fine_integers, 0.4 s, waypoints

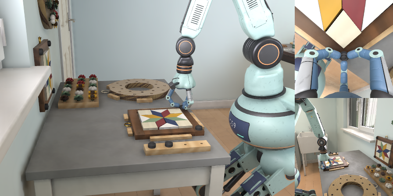R 252 -65 20, 0 0 -100, 16 -99 0, 19, tips 0 -17 129, 15 9 129, -16 9 129. Base. Camera 698 997 443, -26 -91 -32, -96 27 1
25211,-6476,1966,-31290,-2505,-48,1947,0,-1715,12887,1531,897,12897,-1569,946,12896,0,0,0

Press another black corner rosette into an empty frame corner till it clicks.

25210,-6473,218,-31272,-2481,29,372,0,-392,12282,-310,-119,11794,254,-105,11808,55,0,-1
